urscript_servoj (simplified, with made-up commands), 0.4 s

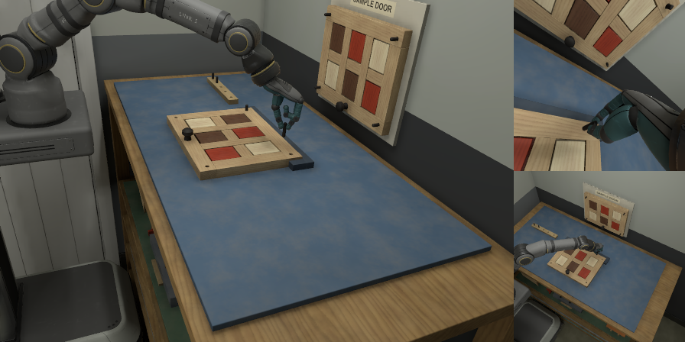R joints 33 46 -3 62 7 36 -7, 583 -336 90, 0 1 -100, 85 -52 -1, 0, tips 13 30 104, 14 46 105, 6 37 56. Torso joints 525. Base. Camera 155 -1141 482, 36 79 -49, 92 -38 6
servoj([0.5768, 0.8083, -0.0464, 1.0773, 0.1230, 0.6209, -0.1262])
rq_move(255)
set_thumb([0.013, 0.030, 0.104])
set_index([0.014, 0.046, 0.105])
set_middle([0.006, 0.037, 0.056])
set_torso([0.525])
set_base([0.000, 0.000, 0.0000])

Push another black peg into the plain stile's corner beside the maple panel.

servoj([0.5644, 0.9317, -0.1403, 0.9120, 0.1044, 0.6555, 0.0196])
set_thumb([0.014, 0.035, 0.103])
set_index([0.014, 0.041, 0.104])
